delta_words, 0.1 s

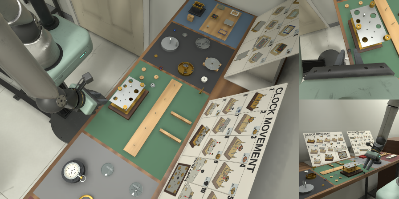R -174 692 356, 40 81 43, 73 0 -68, 28. Base. Camera 1586, 1 89 46, 100 -1 0

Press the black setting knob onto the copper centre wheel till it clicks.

R right 0 tipaway 0 B500500500
